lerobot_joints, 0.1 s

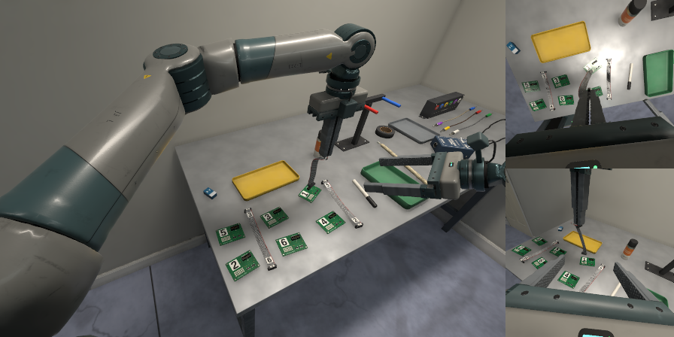R joints 81 61 -87 106 -59 33 -43, 656 -180 1047, 34 80 -50, 92 -39 0, 120. L joints 99 8 -88 74 -82 94 -75, 665 -35 1088, 1 -2 -100, 62 -78 2, 5. Torso joints 728. Camera 137 20 1460, 72 21 -66, 28 -96 0
{"right_j1.pos": 80.6, "right_j2.pos": 61.0, "right_j3.pos": -87.3, "right_j4.pos": 105.9, "right_j5.pos": -59.2, "right_j6.pos": 33.2, "right_j7.pos": -43.3, "right_grip.pos": 94, "left_j1.pos": 99.3, "left_j2.pos": 8.0, "left_j3.pos": -88.2, "left_j4.pos": 73.8, "left_j5.pos": -82.0, "left_j6.pos": 93.9, "left_j7.pos": -75.3, "left_grip.pos": 4, "t1.pos": 727.7}

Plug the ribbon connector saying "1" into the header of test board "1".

{"right_j1.pos": 80.6, "right_j2.pos": 60.9, "right_j3.pos": -87.3, "right_j4.pos": 105.9, "right_j5.pos": -59.3, "right_j6.pos": 33.0, "right_j7.pos": -43.3, "right_grip.pos": 94, "left_j1.pos": 100.3, "left_j2.pos": 4.3, "left_j3.pos": -90.5, "left_j4.pos": 68.4, "left_j5.pos": -80.5, "left_j6.pos": 93.6, "left_j7.pos": -50.1, "left_grip.pos": 0, "t1.pos": 728.7}
